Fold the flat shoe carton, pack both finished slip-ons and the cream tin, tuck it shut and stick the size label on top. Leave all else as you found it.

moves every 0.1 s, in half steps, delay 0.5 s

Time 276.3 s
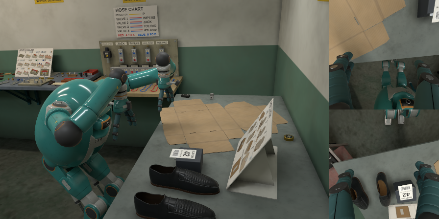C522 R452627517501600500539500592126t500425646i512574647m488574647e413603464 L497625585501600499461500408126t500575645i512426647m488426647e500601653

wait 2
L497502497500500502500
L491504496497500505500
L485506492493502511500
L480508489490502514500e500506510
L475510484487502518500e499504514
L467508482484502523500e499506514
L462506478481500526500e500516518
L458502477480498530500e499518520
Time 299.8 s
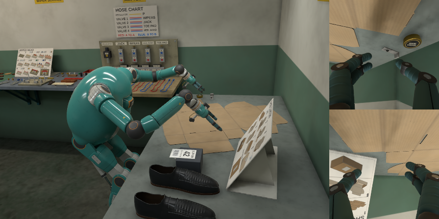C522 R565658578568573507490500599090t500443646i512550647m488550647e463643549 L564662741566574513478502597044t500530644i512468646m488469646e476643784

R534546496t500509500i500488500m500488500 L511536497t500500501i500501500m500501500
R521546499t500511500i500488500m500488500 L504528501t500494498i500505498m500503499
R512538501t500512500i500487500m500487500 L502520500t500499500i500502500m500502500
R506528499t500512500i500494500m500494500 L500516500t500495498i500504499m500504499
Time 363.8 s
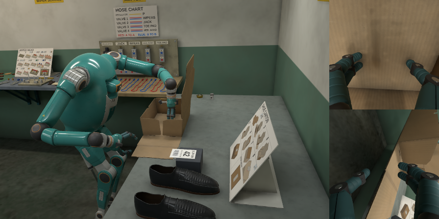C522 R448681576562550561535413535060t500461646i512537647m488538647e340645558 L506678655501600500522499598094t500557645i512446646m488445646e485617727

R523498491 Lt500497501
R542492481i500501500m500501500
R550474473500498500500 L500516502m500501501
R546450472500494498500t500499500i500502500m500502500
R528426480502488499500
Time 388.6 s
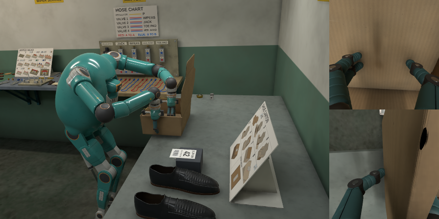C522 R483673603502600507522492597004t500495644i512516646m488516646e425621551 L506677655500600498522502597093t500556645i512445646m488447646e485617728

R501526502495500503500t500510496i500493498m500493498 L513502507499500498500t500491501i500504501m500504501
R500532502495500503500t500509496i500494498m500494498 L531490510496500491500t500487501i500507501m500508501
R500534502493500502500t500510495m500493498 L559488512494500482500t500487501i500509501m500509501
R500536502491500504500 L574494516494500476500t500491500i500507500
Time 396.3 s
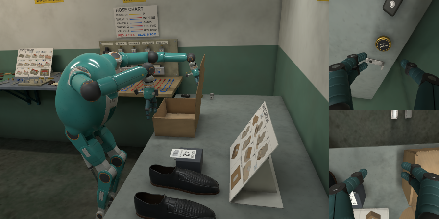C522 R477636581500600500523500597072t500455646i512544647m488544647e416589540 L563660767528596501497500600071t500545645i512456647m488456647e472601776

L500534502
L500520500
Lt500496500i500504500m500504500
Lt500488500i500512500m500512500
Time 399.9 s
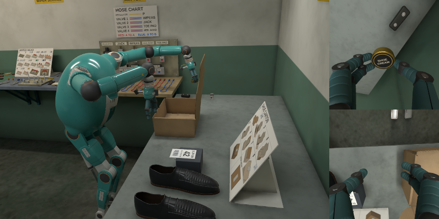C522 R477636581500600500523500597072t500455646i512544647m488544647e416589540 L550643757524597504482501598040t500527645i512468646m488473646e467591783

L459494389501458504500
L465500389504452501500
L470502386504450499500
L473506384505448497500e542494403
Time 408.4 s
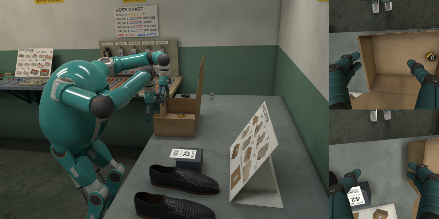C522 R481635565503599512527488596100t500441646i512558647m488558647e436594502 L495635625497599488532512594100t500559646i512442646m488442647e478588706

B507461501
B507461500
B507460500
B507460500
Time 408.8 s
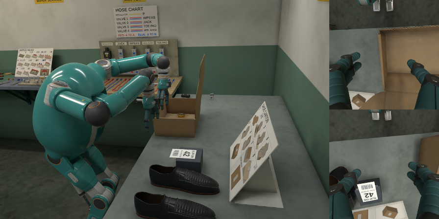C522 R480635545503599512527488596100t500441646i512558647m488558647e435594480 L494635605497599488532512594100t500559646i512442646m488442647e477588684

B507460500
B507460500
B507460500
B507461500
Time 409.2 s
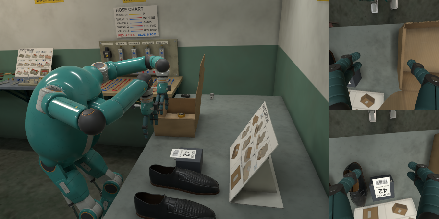C522 R479635529503599512527488596100t500441646i512558647m488558647e434594466 L493635590497599488531512594100t500559646i512442646m488442647e477588671

B506462500
B506463500
B506464500
B506464501
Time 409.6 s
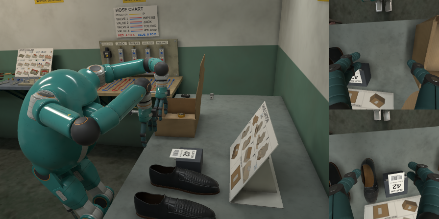C522 R478635511503599512527488596100t500441646i512558647m488558647e433594448 L492635572497599488531512594100t500559646i512442646m488442647e476588653

B506465501
B506466500
B506468500
B506469500
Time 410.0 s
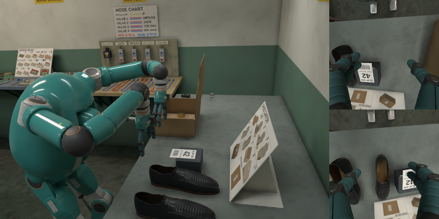C522 R477635494503599512527488596100t500441646i512558647m488558647e432594431 L491635555497599488531512594100t500559646i512442646m488442647e475588635

B506469500
B505470500
B504472500
B504474500
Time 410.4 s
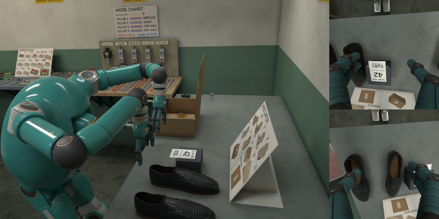C522 R476635477503599512527488596100t500441646i512558647m488558647e431594412 L491635537497599488531512594100t500559646i512442646m488442647e474588616

B505476500
B504478500
B504479500
B503480500
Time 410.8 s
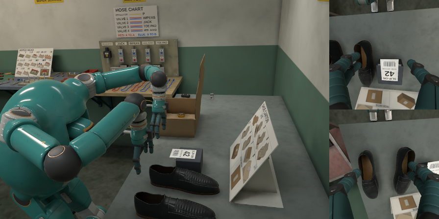C522 R476635465503599512527488596100t500441646i512558647m488558647e431594402 L490635525497599488531512594100t500559646i512442646m488442647e473588606

B503482500
B503484500
B503486500
B502488500
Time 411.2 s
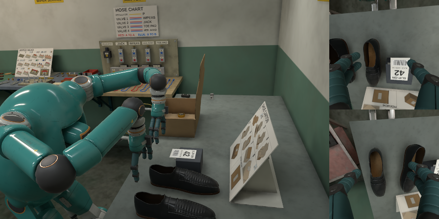C522 R476635454503599512527488596100t500441646i512558647m488558647e430594391 L490635515497599488531512594100t500559646i512442646m488442647e473588595

B502490500
B501492500
B501494500
B501496500
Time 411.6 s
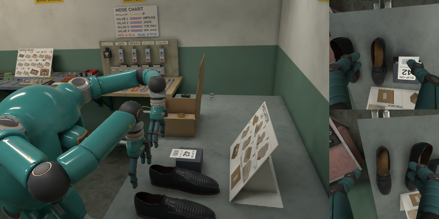C522 R475635446503599512527488596100t500441646i512558647m488558647e430594381 L489635506497599488531512594100t500559646i512442646m488442647e472588585

hold
hold
hold
hold
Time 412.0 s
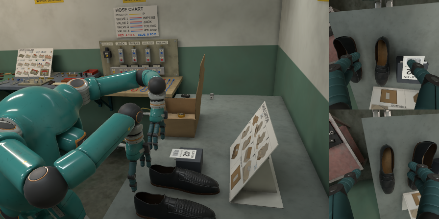C522 R475635442503599512527488596100t500441646i512558647m488558647e430594378 L489635503497599488531512594100t500559646i512442646m488442647e472588582

hold
B501500500
B510500500
B525500500
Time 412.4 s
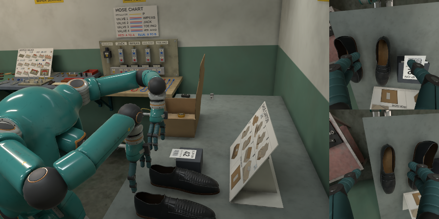C522 R475635442503599512527488596100t500441646i512558647m488558647e430594377 L489635502497599488531512594100t500559646i512442646m488442647e472588581

B537500500
B539500500
B531500500
B515500500
hold
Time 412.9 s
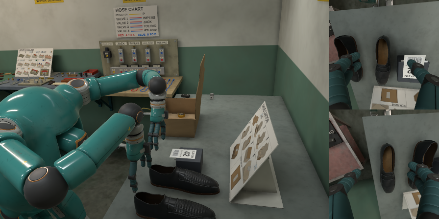C522 R478634441504599512526488596100t500441646i512558647m488558647e435594376 L492634502497599488531512594100t500559646i512442646m488442647e477588580

hold
hold
hold
hold
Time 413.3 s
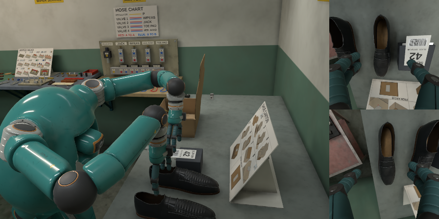C522 R494635438502599512527488596100t500441646i512558647m488558647e448594373 L508636498496599488531512594100t500559646i512442646m488442647e490588577

hold
hold
R520506501498496489500t500501500i500499500m500499500
R545514501497490477500t500505500i500496500m500496500
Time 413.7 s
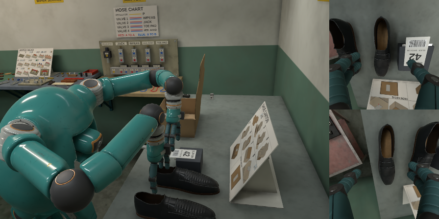C522 R492635438503599512527488596100t500441646i512558647m488558647e447594373 L506635498497599488531512594100t500559646i512442646m488442647e489588577

R567522504496486464500t500503500
R585528504494482455500t500511500i500489500m500489500
R598532505492478449500i500488500m500488500
R602532504493478445500t500508500i500488500m500488500
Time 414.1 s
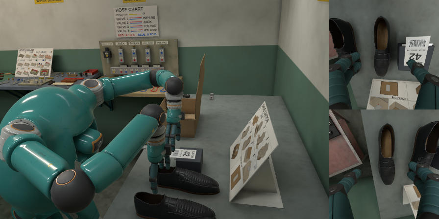C522 R492635438504599512526488596100t500441646i512558647m488558647e447594373 L506635498497599488531512594100t500559646i512442646m488442647e489588577

R602532504493478443500t500505500i500488500m500488500
R604534505495478445500t500504500i500488500m500488500
R606536503494480447500t500506500i500488500m500488500e498546510
R604540505495482452500t500507500i500488500m500488500e502548517
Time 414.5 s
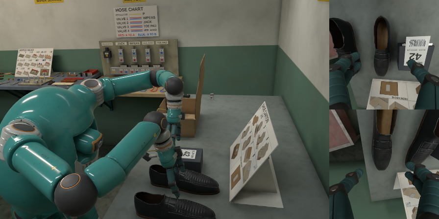C522 R510640438530595509511487599086t500448646i512551647m488551647e448598374 L506635498497599488531512594100t500559646i512442646m488442647e489588577

R593542508497486462500t500510500i500488500m500488500e510546527
R583546508498490475500t500512500i500488500m500488500
R574546510499494485500t500512500i500488500m500488500
R569550511499498494500t500506500i500495500m500495500
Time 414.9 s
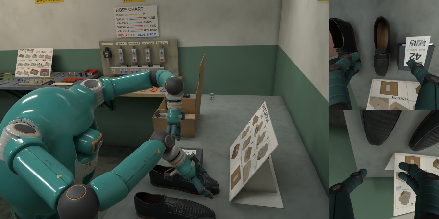C522 R533647439564576512490493599065t500455646i512537647m488537647e447606375 L506635498497599488531512594100t500559646i512442646m488442647e489588577

R567550510t500506500i500495500m500495500
R563546511t500506500i500495500m500495500
R545532517t500506500i500495500m500495500
R527516525t500506500i500495500m500495500
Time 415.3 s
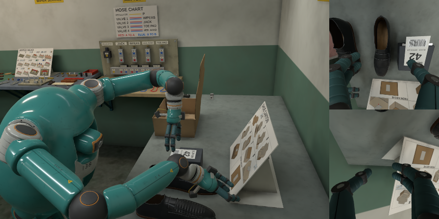C522 R554656440578560517480499598039t500467646i512523647m488523647e450615381 L506635498497599488531512594100t500559646i512442646m488442647e489588577

R513506530t500506500i500495500m500495500
R507502532t500506500i500495500m500495500
R505500532t500506500i500495500m500495500
R504500534t500506500i500494500m500495500
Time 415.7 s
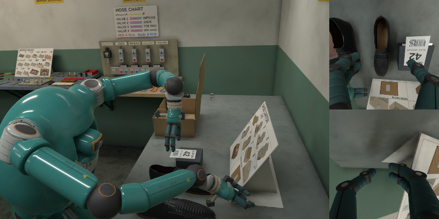C522 R568667443579559517479500598022t500476646i512515647m488515647e458620396 L506635498497599488531512594100t500559646i512442646m488442647e489588577

R504500534t500506500i500494500m500495500
R505500532t500506500
R507500532t500506499
R507500532t500506499
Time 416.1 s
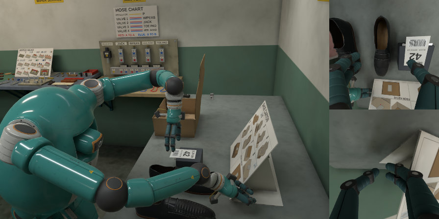C522 R570668448579559517479500598011t500482646i512511647m488510647e460621401 L506635498497599488531512594100t500559646i512442646m488442647e489588577

R505500532t500502499i500498499m500499500
R504500528t500504498i500496498m500497499
R502500517t500508496i500493497m500494497
Rt500510496i500492497m500493497
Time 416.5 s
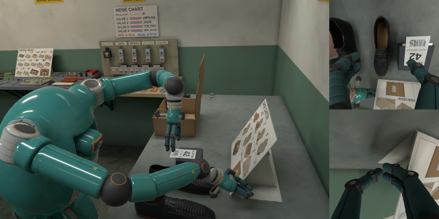C522 R571668456579559517479500598000t500489646i512505647m488504646e462621407 L506635498497599488531512594100t500559646i512442646m488442647e489588577

Rt500509496m500494497
Ri500494497
hold
hold
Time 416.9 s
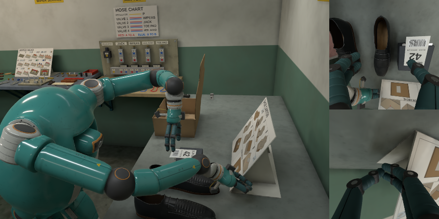C522 R572668462579559517479500598000t500493644i512502646m488502646e463621414 L506635498497599488531512594100t500559646i512442646m488442647e489588577

hold
R498498500
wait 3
R485494484t500506497i500496498m500496498
R468484470m500495498
R448466461t500502498i500500499m500500499
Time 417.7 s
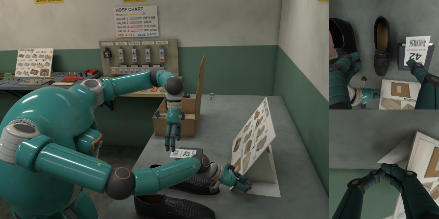C522 R572668462579559517479500598000t500494644i512501646m488501646e463621413 L506635498497599488531512594100t500559646i512442646m488442647e489588577

R431448461500500502500t500499500i500504500m500504500
R415440459502504511500t500487501i500513500m500513500
R408438457503510523500t500495501i500508501m500508501
R403450458505516540500t500488501i500513501m500513501e485440443
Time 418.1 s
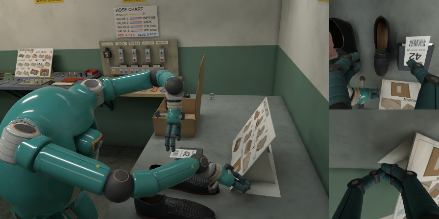C522 R569666459579559517479500598000t500494644i512502646m488502646e461621407 L506635499497599488531512594100t500559646i512442646m488442647e489588577

R404460462507522555500t500496501i500506501m500506501 L502504499
R404464464509524564500t500488500i500512500m500512500 L515520489
R405468467508526568500t500497500i500504500m500504500 L528538480
R405470467508526568500t500490500i500511500m500511500 L540560473500498500500
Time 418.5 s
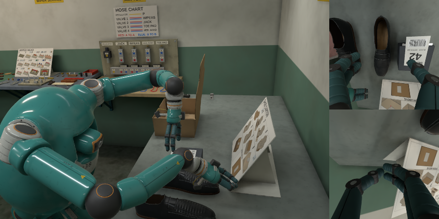C522 R553655451577563515482498598003t500488645i512508646m488508645e456619392 L506635498497599488531512594100t500559646i512442646m488442647e489588577

R405476469509524566500t500497500i500504500m500504500 L546572470500498500500
R413504479507520555500t500489500i500511500m500511500 L537566476
R428534493505516540500t500484500i500517500m500517500 L522548487
R450546502503508523500t500477500i500524500m500524500 L510526494
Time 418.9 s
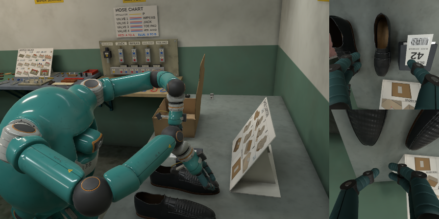C522 R532647443548587510501488599023t500479646i512519646m488519646e454607383 L508638497497599488531512594100t500559646i512442646m488442647e490589576

R474540506t500474500i500527500m500527500
R488526505t500480500
hold
hold
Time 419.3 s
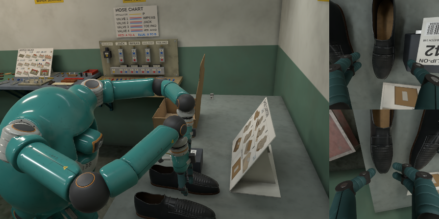C522 R511646437510599511524487596040t500471646i512528647m488528647e453602380 L517652491496599489530512594100t500559646i512442646m488442647e492597569

Rm500502500
Ri500501500
R500502500 L500502500
R501518502 L499518498
